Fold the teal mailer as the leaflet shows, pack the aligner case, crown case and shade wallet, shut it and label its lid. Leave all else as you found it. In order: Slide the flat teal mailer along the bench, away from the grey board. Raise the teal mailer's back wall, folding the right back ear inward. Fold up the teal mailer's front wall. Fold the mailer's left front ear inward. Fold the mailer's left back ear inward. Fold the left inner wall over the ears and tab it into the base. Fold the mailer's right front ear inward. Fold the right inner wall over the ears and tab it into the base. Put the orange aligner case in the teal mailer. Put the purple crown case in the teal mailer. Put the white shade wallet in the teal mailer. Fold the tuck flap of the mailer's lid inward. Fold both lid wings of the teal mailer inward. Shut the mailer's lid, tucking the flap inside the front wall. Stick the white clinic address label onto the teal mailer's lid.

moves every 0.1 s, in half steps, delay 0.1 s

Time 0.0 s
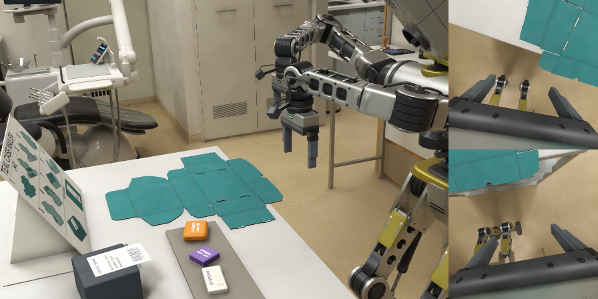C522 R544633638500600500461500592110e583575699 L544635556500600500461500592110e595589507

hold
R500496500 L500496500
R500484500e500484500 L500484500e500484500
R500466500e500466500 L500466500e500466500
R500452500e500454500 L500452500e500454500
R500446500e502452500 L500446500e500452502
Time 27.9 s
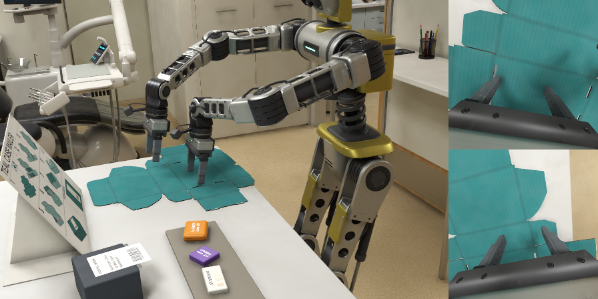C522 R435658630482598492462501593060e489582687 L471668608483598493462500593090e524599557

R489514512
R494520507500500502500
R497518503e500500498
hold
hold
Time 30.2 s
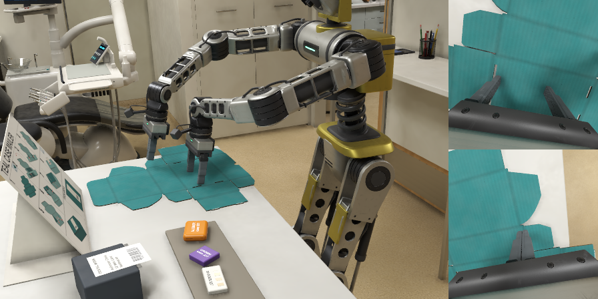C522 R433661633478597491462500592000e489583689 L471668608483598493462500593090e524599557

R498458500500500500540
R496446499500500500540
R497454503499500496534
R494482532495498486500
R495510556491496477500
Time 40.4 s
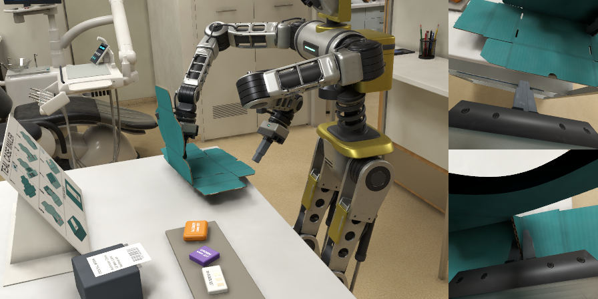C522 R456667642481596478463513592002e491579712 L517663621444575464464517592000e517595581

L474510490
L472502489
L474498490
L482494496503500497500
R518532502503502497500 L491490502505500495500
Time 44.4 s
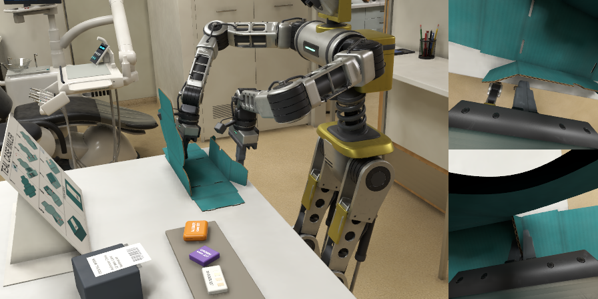C522 R456667643475596491465500594003e490577706 L505661609486599510465486593000e535591536

hold
hold
hold
L496502501
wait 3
L508506477506504501500
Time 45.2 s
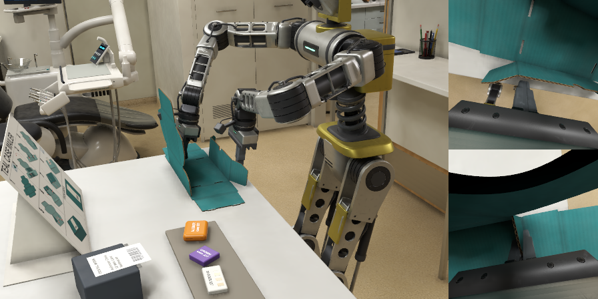C522 R456667643475596491465500594003e490577706 L505661609486599510465486593000e535591537

L516512452510506502500
L510512441510506502500
L497508444506504501500
L480504448504502501500
L462502454
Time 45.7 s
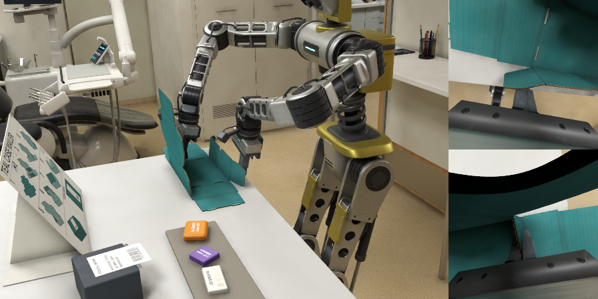C522 R456667643475596491465500594003e490577706 L507663598485598516469480593000e546591526

L445502472e493490502
L438502493e471490520
L439500514e460496530
L445500530e459508535
L458500546e458508539
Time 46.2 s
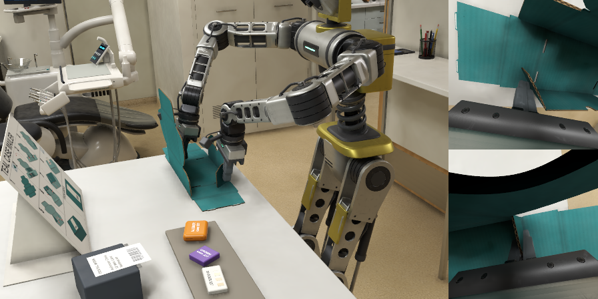C522 R456667643475596491465500594003e490577706 L494663592485597517469479593000e543589528

L474500556
L496500561
L513502557
L514502536
L502500507
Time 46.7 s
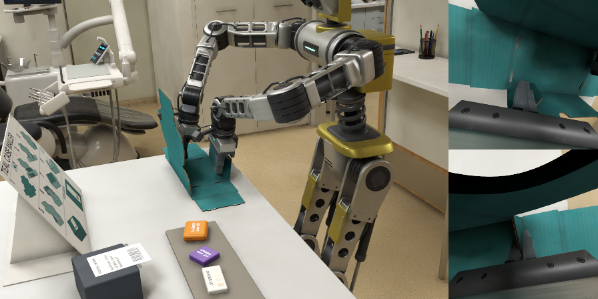C522 R457667643475596491465500594003e490577706 L490663606485597517469479593000e534591537

L495502462
L491502424500500500512
L509498410503500505500e560486440
L527494412505502512526
L533488413509504521500
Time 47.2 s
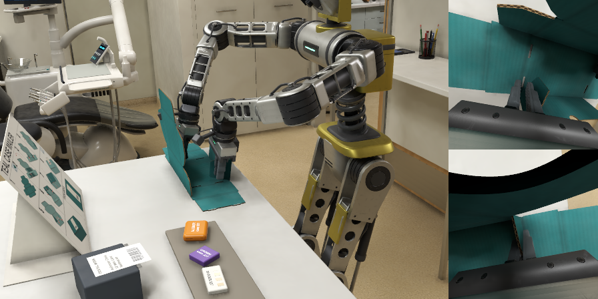C522 R457667643475596491465500594003e490577706 L490663595483597518470478593012e541590530

L528488416512504526524
L507490419511504523500
L482496422508502516525
L454504427
L435508435
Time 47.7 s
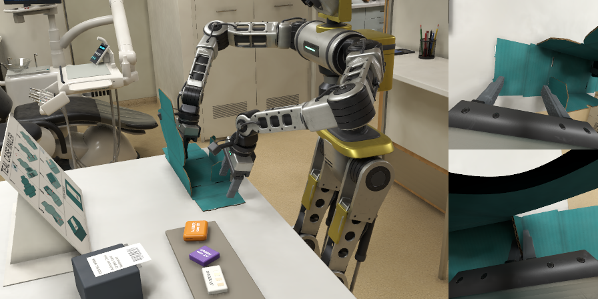C522 R457667643475596491465500594003e490577706 L494660573466590527478464591089e567588515

L426506449e462498513
L425504461
L423502471
L427504480
L447504514500500502500
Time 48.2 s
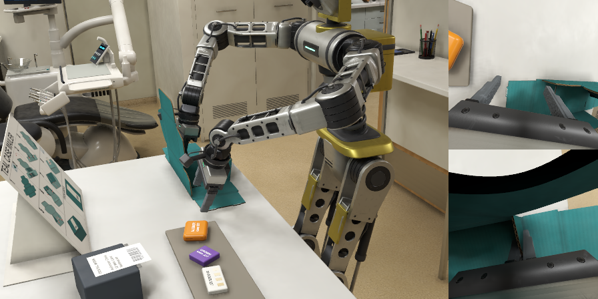C522 R457667643475596491465500594003e490577706 L476661560466590528478464591088e558589519

L478506548
L516504555496498499500
L542502547492498498500e503482495
L544498550490498498503
L531498561491498496500
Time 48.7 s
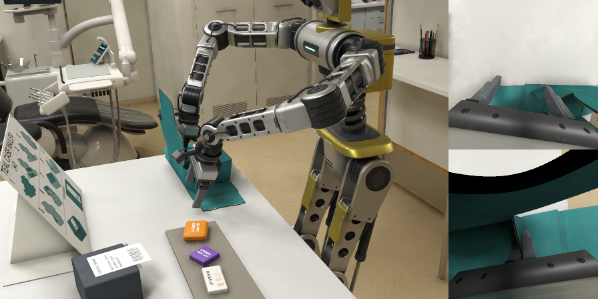C522 R457667643475596491465500594003e490577706 L473661568465590525478466591088e552589522

L508498568488496497500
L492498566485496501500
L471496559485496505500
L456496547486498509500
L465496527490498506500
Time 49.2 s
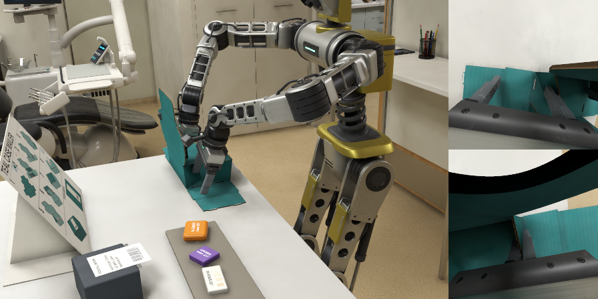C522 R457667643475596491465500594003e490577706 L475660584464593513474477594091e542588528

L489500504498500501500
L521504472509504496500
L545508443518504492481
L546504427525504490500e580492439
L540496429529506490460
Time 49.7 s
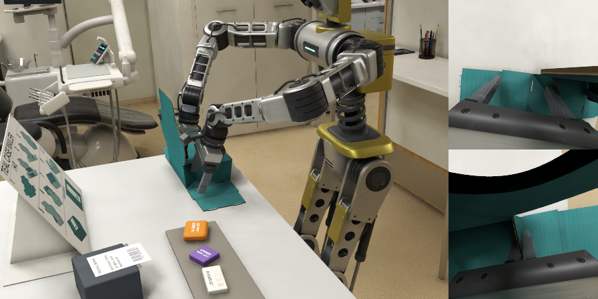C522 R457667643475596491465500594003e490577706 L476660582464592515475475594087e545588526

L537486439533506491466
L546484447535506492469
L545490451537506492500
L540504452537506492492
L536520451536504494500
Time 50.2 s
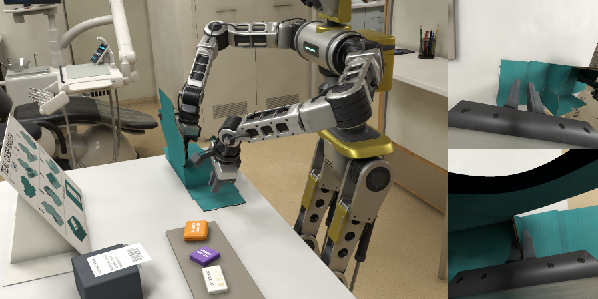C522 R457667643475596491465500594003e490577706 L488657566473585544477450583015e566588515

L532532452536502496495
L523530462528502496500
L511518478517502498500
L504508493
hold
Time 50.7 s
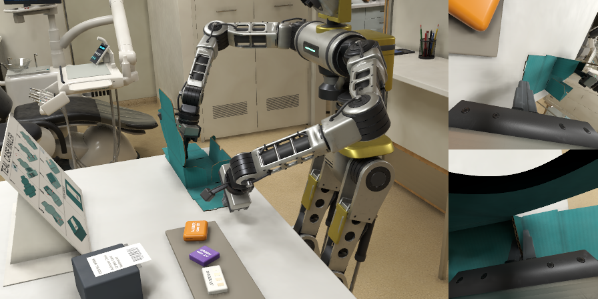C522 R457667643475596491465500594003e490577706 L495663555477571566477430567000e573595514

L498502501500500500500
hold
L498502501
R514532503498500493500 L499508506
R514530503494502492500 L500514510
R516530504490502491500 L499516514
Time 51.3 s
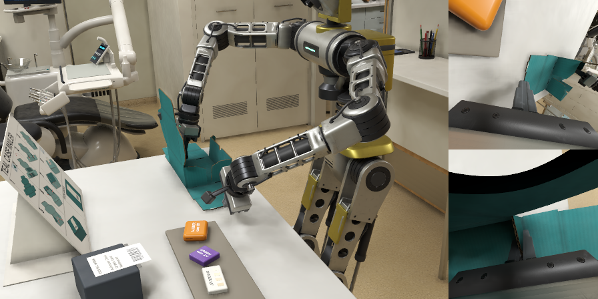C522 R457667643476596489465502594003e490577706 L495664555477571567477429567000e573595514

R516530502490502491500 L496514516500498500500
R516530502494502492500 L492510523
L488500532
L489480530495500497500e490482500
R516532502501502494500 L491460522492500498500e493470496
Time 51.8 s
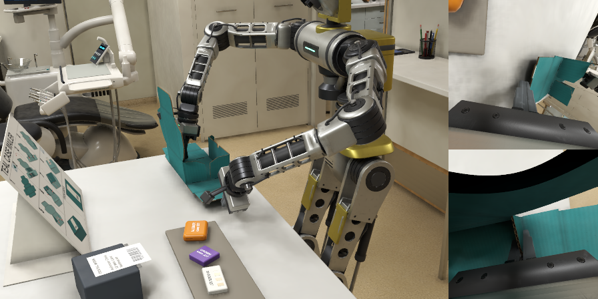C522 R457667643478596485466507594003e491578709 L494666561476571566476430567000e572597515

R516532502505502497500 L489442528501500506500
R516532502509502498500 L487438538513502515512
R516532504511502498500 L480450549521502524500
R516532504509500498500 L474470556524502528535
R516532504507500498500 L464488563524504528500
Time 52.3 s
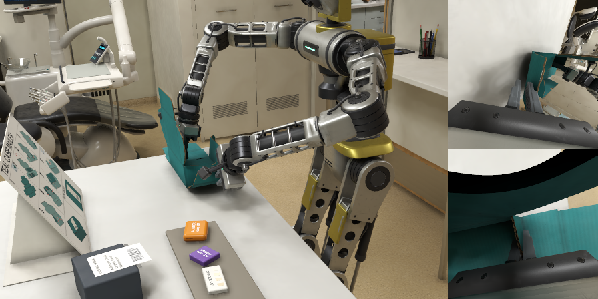C522 R457667643476596490466501594003e490578707 L490652571468562572486422561026e573593514

L459498568518504527531
L463504567503502521500
L473502563486498515506e465492508
L483498555473494510500
L489492547468490507493
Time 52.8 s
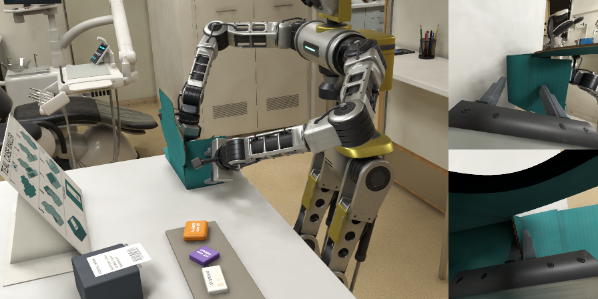C522 R457667643475596491466500594003e490577706 L482651588458553574503419559070e566599517

L494490535470490503500
L496494524475492502500
L499498520479494501500
L503500521477494501500
Re498516493 L503502521473490502500e486518509
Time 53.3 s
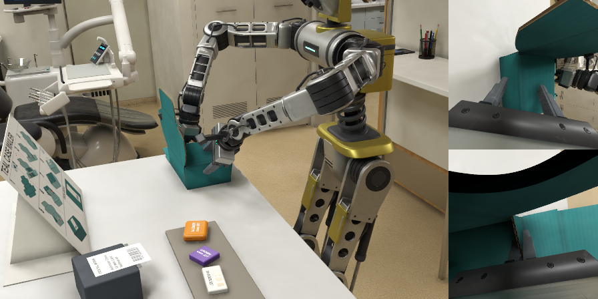C522 R457667643475596491466500594003e490577706 L481649596451567556501436577063e555581519

L500502518472486506497
L496506509483476510500
L493508504495468513505
L494510501501462515500
L494508501502462517504
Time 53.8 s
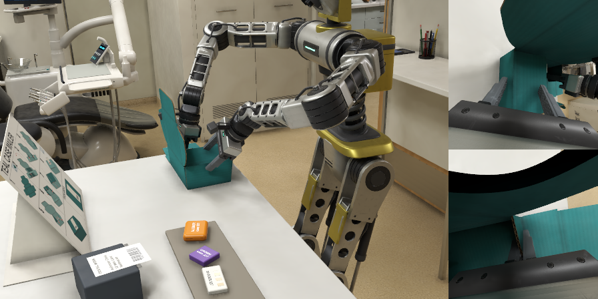C522 R457667643475596491466500594003e490577706 L482649600437569535489447584065e553590522

L494508501502462517500
L494508501502464517505
L494512499501468521500e494554525
L496514499500472525505
L496514499499474529500
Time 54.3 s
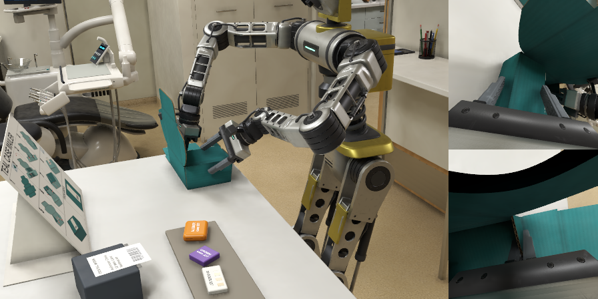C522 R457667643475596491466500594003e490577706 L481651600418555513474442577079e552606527

L496514499499476531504
L494514499498480526500
L489512495497484522503
L477512492499490512500
L474512490498496501500e488498507
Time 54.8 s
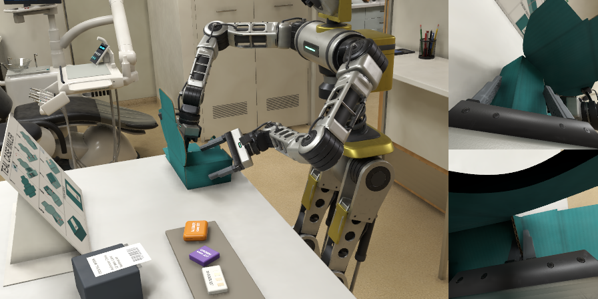C522 R457667643475596491466500594003e490578706 L479653600406533497475436572086e553620535

L481516495489504487500
L494522501481510475493
L501526502476514470500
L504526501474512469489
L503524497472510471500e472474506
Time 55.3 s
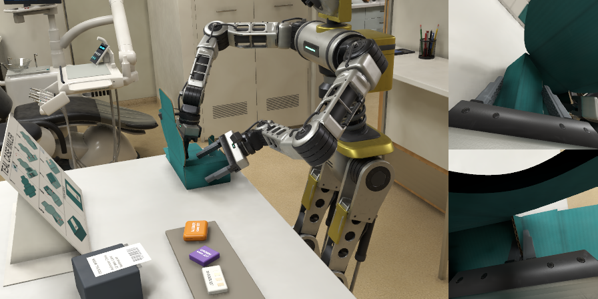C522 R457667643475596491467500594003e490578706 L478657599412548496470451582070e549617535

L503522497472508473490e469476511
L504520491469504476487e470482515
L503516488469504476490e472482516
L495510485475504474482
L488504481484502472479
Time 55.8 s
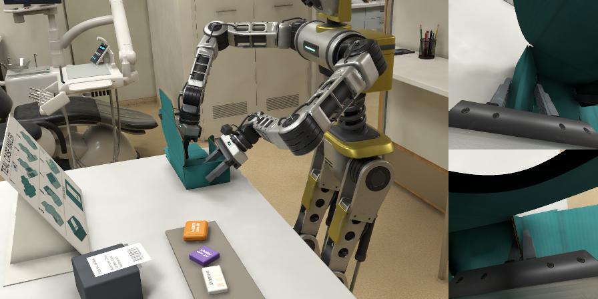C522 R457667643475596491467500594003e490577706 L479661598425564486467481592040e542611538

L485500484489502471500
L486496488493504470492
L493498486495502468500
L493494486497500470490
L495490486
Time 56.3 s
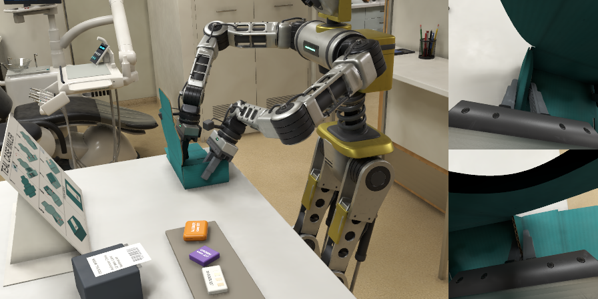C522 R457667643475596491468501595003e490578706 L477661595444581483467497594023e537605539

L496490489
L496492493497498497500
hold
hold
L495498495498498501492
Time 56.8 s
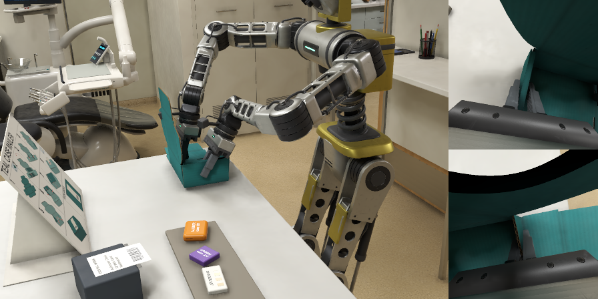C522 R457667643476596489468502595003e490578707 L477660594449584483467499594016e536603539

L495498495498498501492
L495498495498500500493
L494496499500500500495e496492501
L494496499500498500495e496492501
L494496499500496502495e496494501
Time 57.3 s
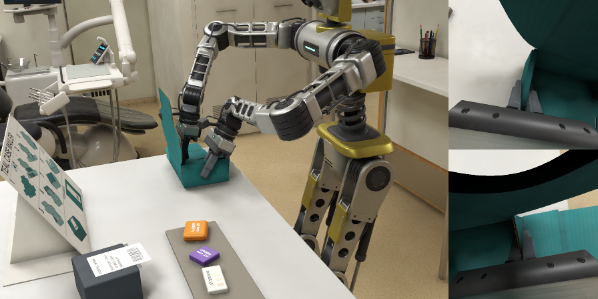C522 R457667643476596490468502595003e490578707 L478660594449584482468500595009e536602539

Le498498501
hold
hold
L494498499501496502507
L494508499
L494516499
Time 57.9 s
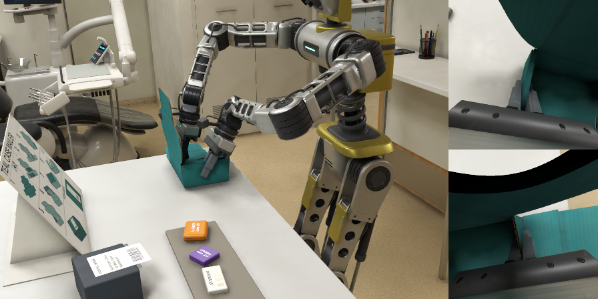C522 R457667643476596490468502595003e490578707 L478660594449584482468500595009e536602539

L494524499
L494528501
L494534501498498500507
L496540501
L498538501499496498500
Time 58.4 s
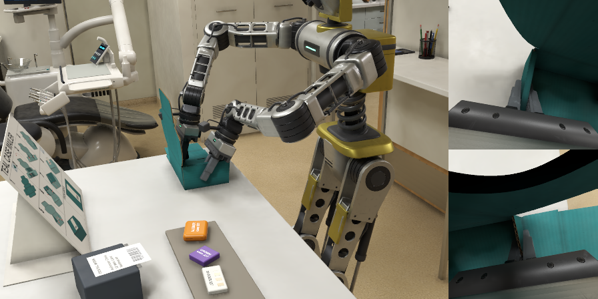C522 R457667643475596492468500595003e490578706 L477662593447583483468499595010e537603539

L498534501
L498530501
hold
hold
R510520502501500494512e499502494 L498520501498496500490
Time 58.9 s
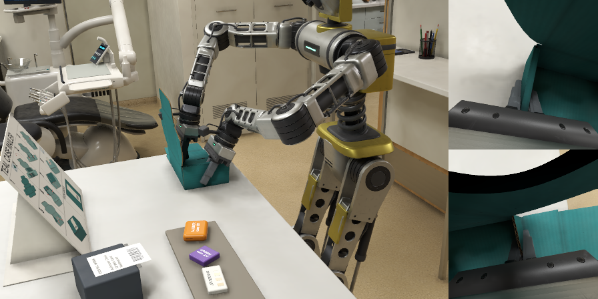C522 R457667643475596492468500595003e490578706 L477665593448584483468499595010e537605540

R510506500501502494530 L498516501
R510494494497500497500 L498512501
R503480486487500501518 L498510500
R507470471481496504500
R513472462479494503500
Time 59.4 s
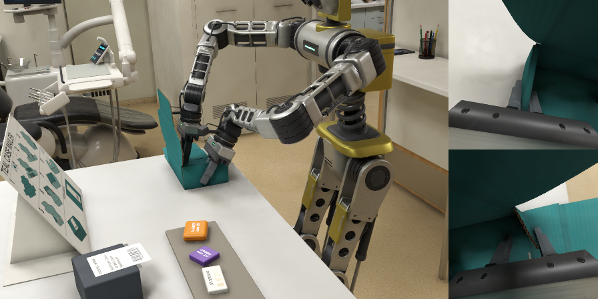C522 R459665641476596488469504595051e491576707 L477665594449584482467500594009e536604540

R511484455485496501500
R506496450
R497500446e492502449
R487502452
R487502470
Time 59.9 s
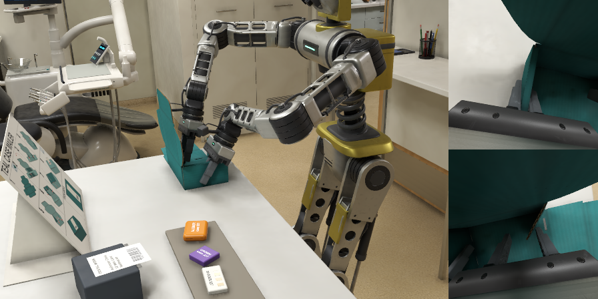C522 R461661629475594478467513593051e490576703 L477665594449584482466500594009e536605540

R498496493500500500496
R518478521
R535456541499500494477
R551440555498498481500
R563438562497496468487
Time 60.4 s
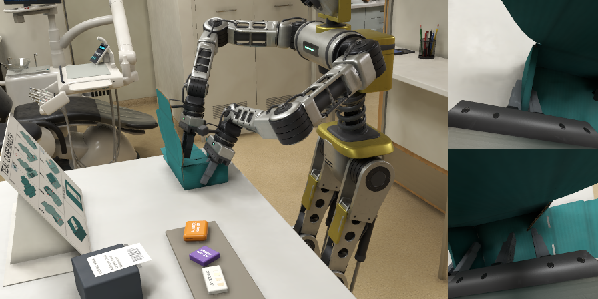C522 R463657630477595478467514593024e490573705 L477665594449584482466500594009e536605540

R576454561498498473500e525474574
R587478558500500482490e526476562
R589502550503500486500e522492553
R580524544502500490500e517508539
R550554531501500494500
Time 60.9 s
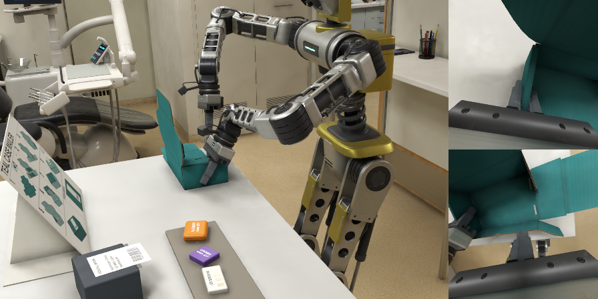C522 R484647645496597477469521593000e497567724 L477665594449584482466500594009e536605540

R520576519
R500570527
R488546540
R475524545
R462510540
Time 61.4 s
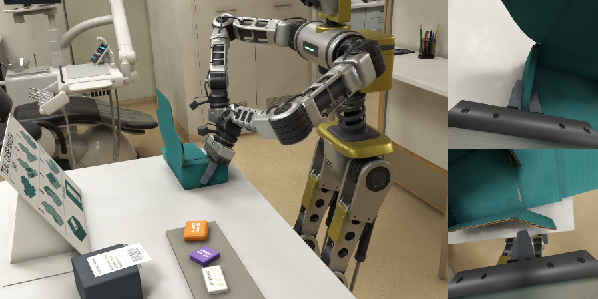C522 R489662654498597477470521593000e499575729 L477665594449584482466500594009e536605540

R449504525e506496510
R440502508e496496493
R442500486e485500476
R450500469e478504462
R462500452e475504451
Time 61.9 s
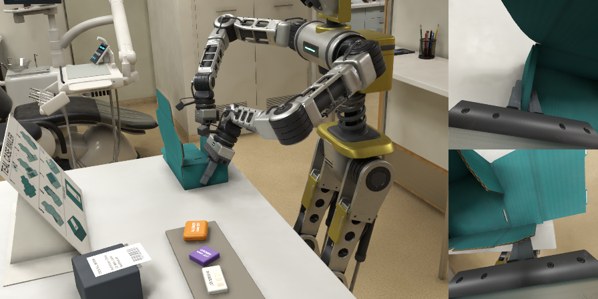C522 R476663658498597477470521593000e499575730 L477665594449584482466500594009e536605540

R477502443
R496500439
R514500442
R537502449
R546502464
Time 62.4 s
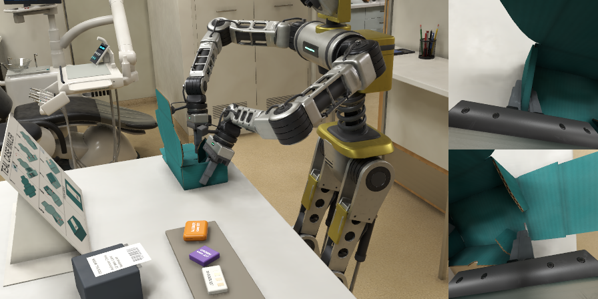C522 R472663644498597478470521593000e493576717 L477665594449584482467500594009e536605540

R533500481
R511500498
R479502528e506494518
R453502559
R452498581495498497500
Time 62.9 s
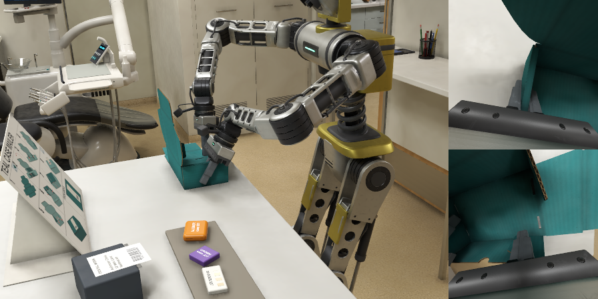C522 R477663642498597478470521593000e493576716 L477665594449584483467500595009e536605540

R462494590487498493500
R458488589478498489500
R449482584471498485500
R446486580467498484500
R449494576465498483500
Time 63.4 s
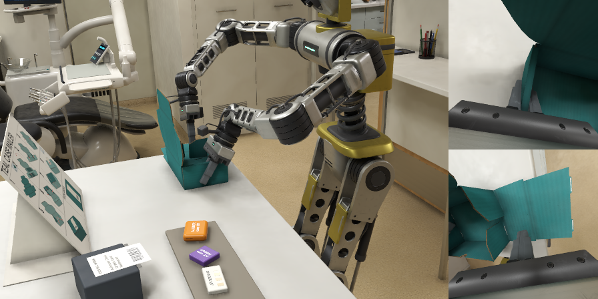C522 R464660664506593463471537588000e502580736 L477665594449584482467500594009e536605540

R457508570465498483500
R463518561466498486500
R469520550470498487500e491538479
R476518541476500490500
R486512523487500495500
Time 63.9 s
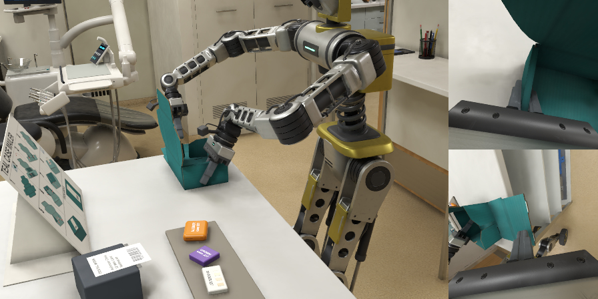C522 R454662682519575437478566572000e505591738 L477665594449584482467500594009e536605540

R496506509
hold
hold
hold
hold
hold
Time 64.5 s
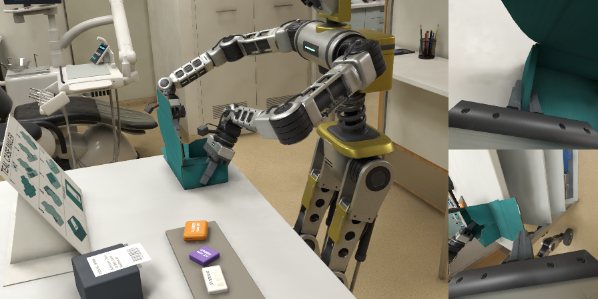C522 R452663685521571433479571568000e504594736 L477665594449584482467500594009e536605540

hold
R495506495 L500508498503500503500
R490512489500498500500 L500508498509500504500
R489516485500496500500 L500508498511500505500
R490514483e489520477 L500508498511500505500
R498510475
R507502469
